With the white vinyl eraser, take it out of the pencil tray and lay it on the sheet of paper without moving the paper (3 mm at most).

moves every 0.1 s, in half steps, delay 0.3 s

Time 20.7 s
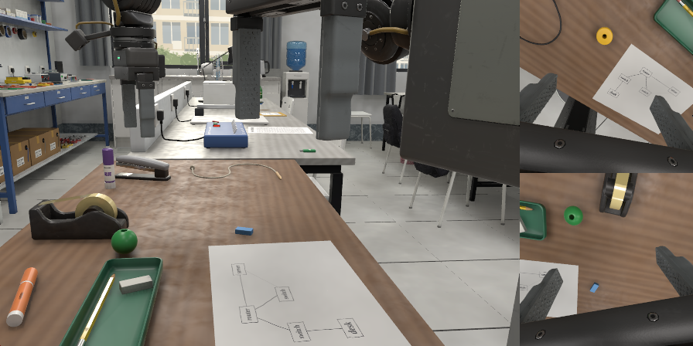C514 R450527428500600500453500588110e489438471 L504511332500600500453500588110e544415287

hold
B500500496
B500500486
B500500472
R500500504 B500500459
B500500447
R502500504 L500500504 B500500438
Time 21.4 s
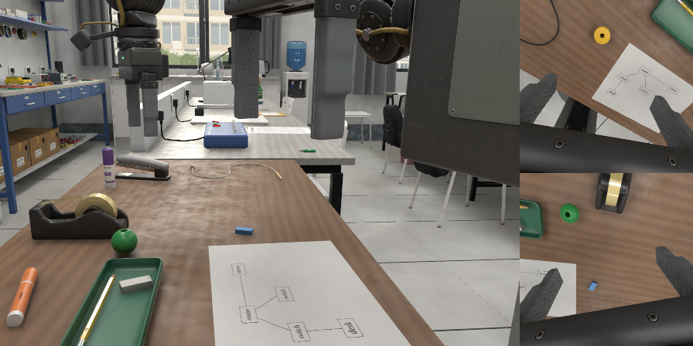C514 R452527431500600500456500590110e491438473 L503511334500600500456500590110e543415288

B500500430
B500500425
R502500502 B500500423
B500500426
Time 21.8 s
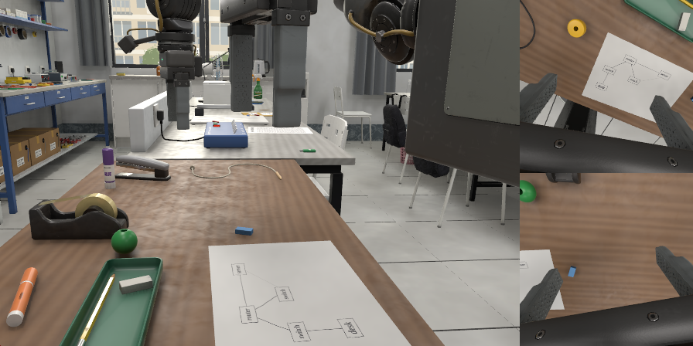C514 R465527454500600500471500596110e508438487 L499511350500600500471500596110e532416296

B500500428
R500498498 B500500435
B500500442
B500500454
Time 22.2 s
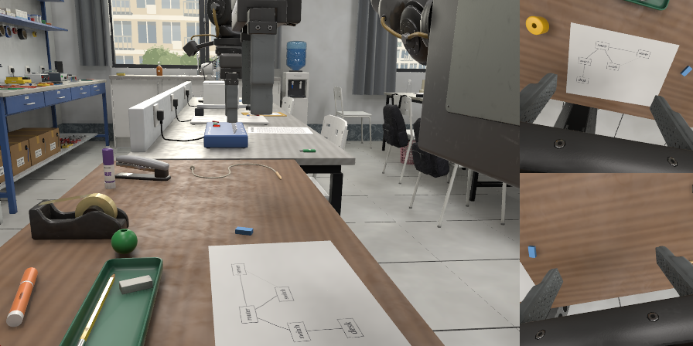C514 R489527481500600500493500600110e539438504 L499511372500600500493500600110e519416312

B500500466
R498498496 B500500480
hold
R496500496 L498500496
